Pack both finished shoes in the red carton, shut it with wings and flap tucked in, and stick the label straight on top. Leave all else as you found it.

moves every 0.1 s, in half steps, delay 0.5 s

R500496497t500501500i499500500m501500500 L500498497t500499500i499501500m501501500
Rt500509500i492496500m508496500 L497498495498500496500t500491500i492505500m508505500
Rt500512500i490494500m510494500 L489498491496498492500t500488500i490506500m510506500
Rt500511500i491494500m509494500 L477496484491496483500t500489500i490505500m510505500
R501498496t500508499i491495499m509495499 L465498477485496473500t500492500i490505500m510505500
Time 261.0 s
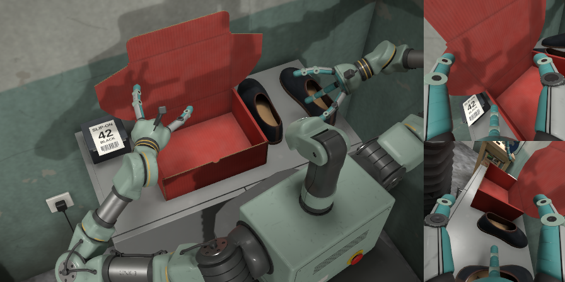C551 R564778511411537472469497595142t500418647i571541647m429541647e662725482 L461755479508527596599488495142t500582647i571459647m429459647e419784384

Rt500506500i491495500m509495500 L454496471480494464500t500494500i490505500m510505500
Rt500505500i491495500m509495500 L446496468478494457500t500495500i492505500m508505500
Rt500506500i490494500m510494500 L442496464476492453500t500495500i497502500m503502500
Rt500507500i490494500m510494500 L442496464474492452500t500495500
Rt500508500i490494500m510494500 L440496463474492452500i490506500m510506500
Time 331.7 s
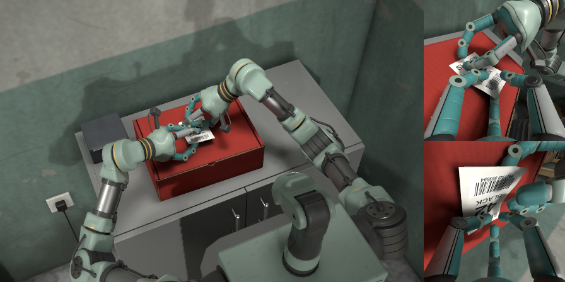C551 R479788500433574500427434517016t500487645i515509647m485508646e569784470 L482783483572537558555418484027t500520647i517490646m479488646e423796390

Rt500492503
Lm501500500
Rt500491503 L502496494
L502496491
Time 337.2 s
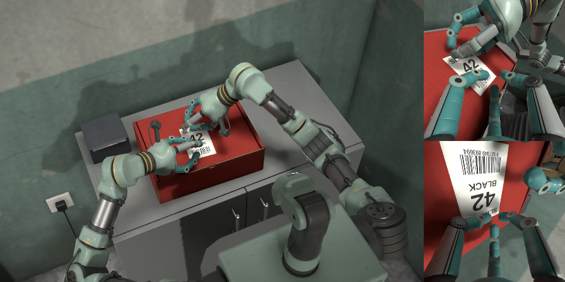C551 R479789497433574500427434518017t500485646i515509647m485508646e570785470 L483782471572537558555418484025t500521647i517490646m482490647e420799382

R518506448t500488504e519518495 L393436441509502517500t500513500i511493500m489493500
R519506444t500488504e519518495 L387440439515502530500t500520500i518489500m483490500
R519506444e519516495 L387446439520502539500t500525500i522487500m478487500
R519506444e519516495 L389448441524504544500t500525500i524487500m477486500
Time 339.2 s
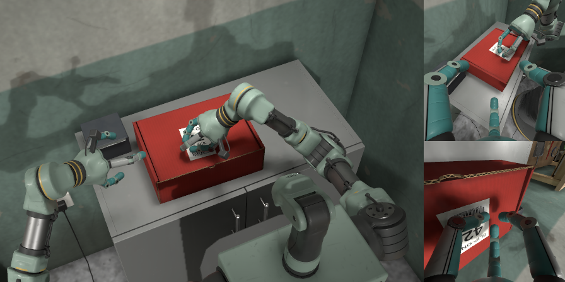C551 R477789482433574500427434518019t500482646i515509647m485508646e570788469 L441762449555550566582452468099t500558647i550471647m450471647e400774355

R558504533t500492504
R568504518
R561504490e548518500
R551504461e544524496
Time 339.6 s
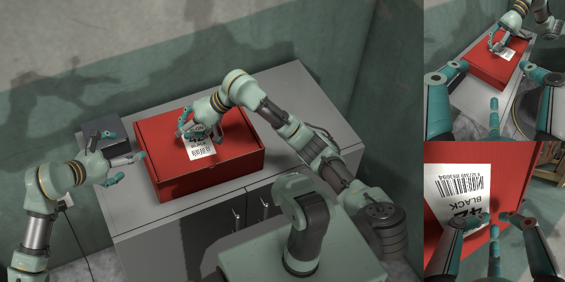C551 R474788492433574500427434518018t500483646i515509647m485508646e566785469 L441762449555550566582452468099t500558647i550471647m450471647e400774355

R541506438e539526493
R534506425t500490503e536524493
R530506419
R529506418
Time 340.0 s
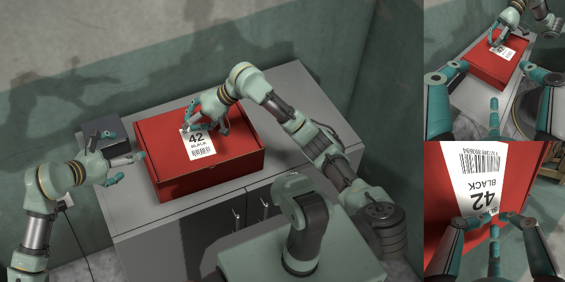C551 R481788497433574501427434518017t500485646i515509647m485508646e573786470 L441762450555550566582452468099t500558647i550471647m450471647e400774355

R526506429
R521506440
R515504461
hold
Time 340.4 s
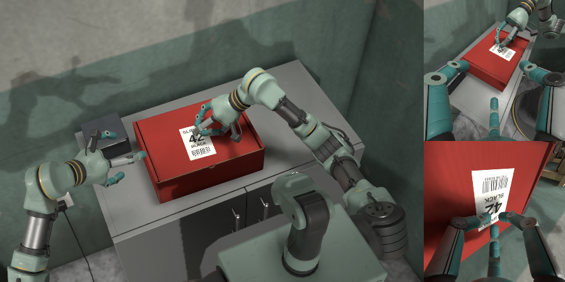C551 R488789489433574501427434518017t500484646i515509647m485508646e580789470 L441762450555550566582452468099t500558647i550471647m450471647e400774355

hold
hold
hold
hold
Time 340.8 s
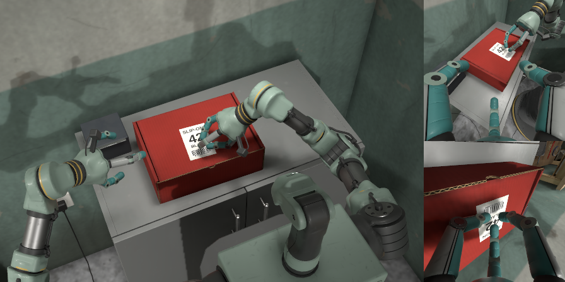C551 R491789479433574501427434518018t500484646i515509647m485508646e584790469 L441762450555550566582452468099t500558647i550471647m450471647e400774355

hold
hold
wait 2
R502492497
R502480497
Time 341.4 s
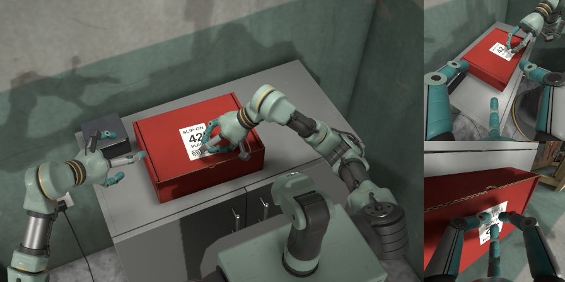C551 R492789477433574501427434518018t500484646i515509647m485508646e585790469 L441762450555550566582452468099t500558647i550471647m450471647e400774355

R508458499e499470514
R522438502t500489501i504502500m496502500e507454521 L504496498
R547422512t500488499i511506500m489506500e529442525
R575416518t500486498i518510500m482510500e553438524
R600416528t500483498i522513500m478513500
R618416534t500479499i524514500m476514500
R627416536t500482499i519511500m480512500
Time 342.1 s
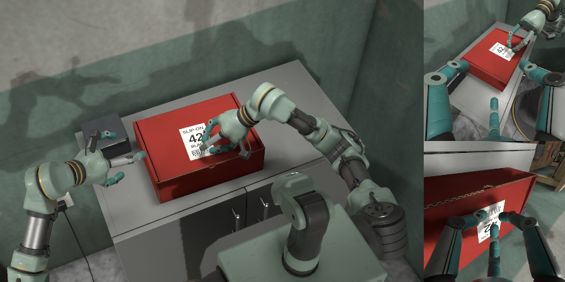C551 R493785477433574501427434518025t500474649i515509647m485509646e585786471 L441762450555550566582452468099t500558647i550471647m450471647e400774355

R628418535e602436499
R618426532t500495500e589446494
R599438527m498501500
R569456519
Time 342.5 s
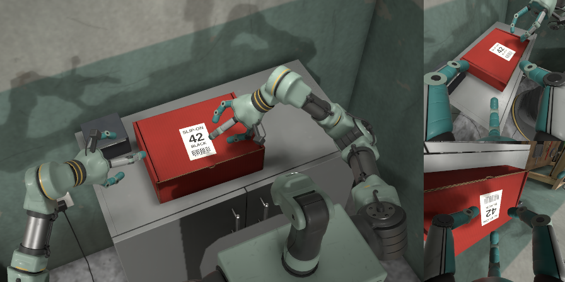C551 R505773481433574501427434518073t500454647i538522647m462522647e596776475 L441762449555550566582452468099t500558647i550471647m450471647e400774355

R543472511
hold
hold
hold
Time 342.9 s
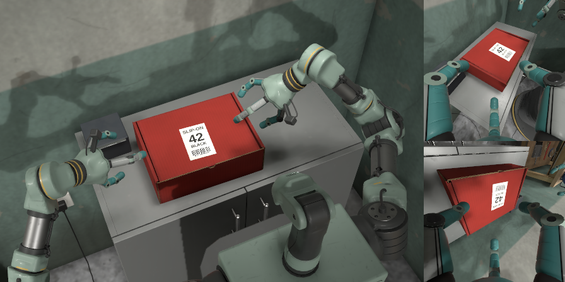C551 R523761486433574501427434518099t500442647i549528647m450529647e611767474 L441762450555550566582452468099t500558647i550471647m450471647e400774355

hold
hold
hold
hold
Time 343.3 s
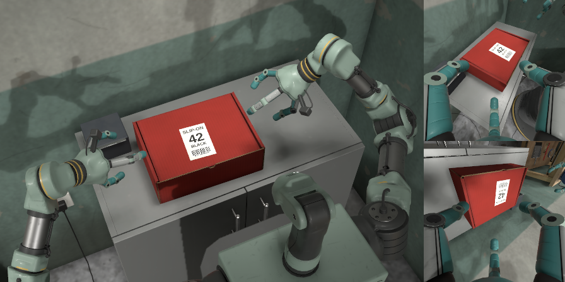C551 R529758488433574501427434518099t500442647i549528647m450529647e615764474 L441762450555550566582452468099t500558647i550471647m450471647e400774355

hold
hold
hold
hold
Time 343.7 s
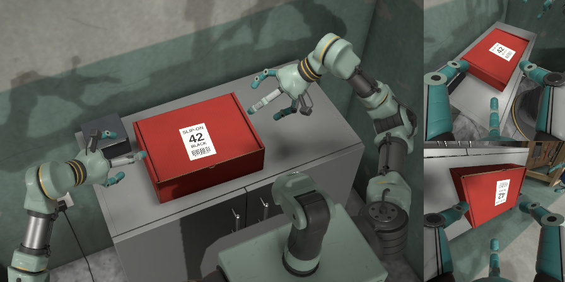C551 R529758488433574501427434518099t500442647i549528647m450529647e615764473 L441762450555550566582452468099t500558647i550471647m450471647e400774355

hold
hold
hold
hold
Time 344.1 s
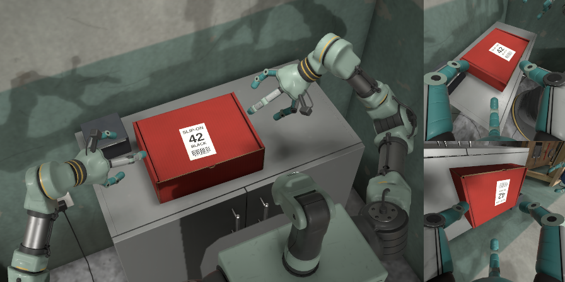C551 R529758488433574501427434518099t500442647i549528647m450529647e615764473 L441762450555550566582452468099t500558647i550471647m450471647e400774355

done
